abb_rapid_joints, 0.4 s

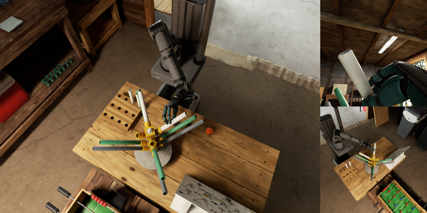R joints 13 28 58 114 32 -71 -6, 561 258 1088, 85 42 -31, 50 -49 72, 15, tips 9 24 106, 20 51 105, 3 52 107. Torso joints 478. Base. Camera 921 433 1918, -42 -27 -87, -49 87 -3
MoveAbsJ [13.1,27.8,57.7,114.1,31.7,-71.2,-6.2], vmax, fine, tool0;
g_MoveTo 14.9;
Set_thumb [8.8,24.1,106.5];
Set_index [19.6,51.0,105.2];
Set_middle [2.6,52.2,106.7];
Set_torso [477.5];
Set_base [0.0,0.0,0.0];

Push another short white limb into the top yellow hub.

MoveAbsJ [13.0,28.0,57.6,114.0,31.6,-71.2,-6.2], vmax, fine, tool0;
g_MoveTo 37.3;
Set_thumb [8.5,9.6,105.5];
Set_index [19.7,59.0,105.2];
Set_middle [2.6,61.6,106.2];
Set_base [0.0,-0.1,0.0];
